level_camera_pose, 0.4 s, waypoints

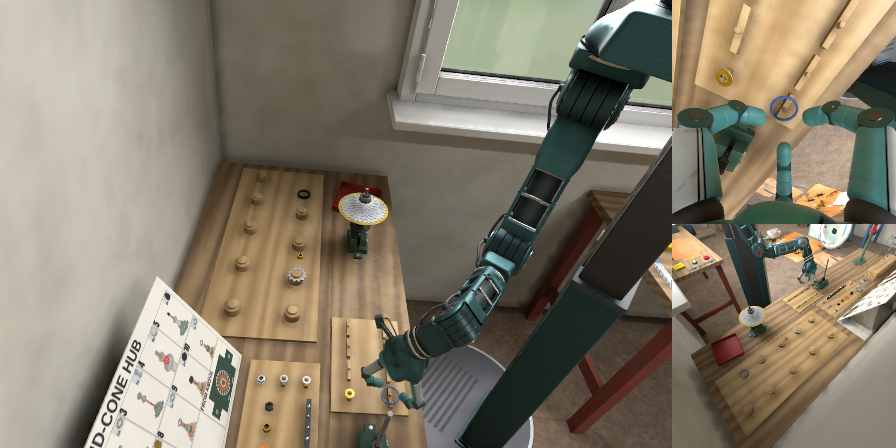R 215 853 462, 0 100 0, 100 0 0, 46, tips 0 -31 137, 27 16 136, -27 16 136. Base. Camera 914, 7 66 75, 99 -11 0
R554713365500600500600500500046t500500500i500500500m500500500 B500500500

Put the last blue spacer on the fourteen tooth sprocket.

R554724365500600499600500501046i501500500
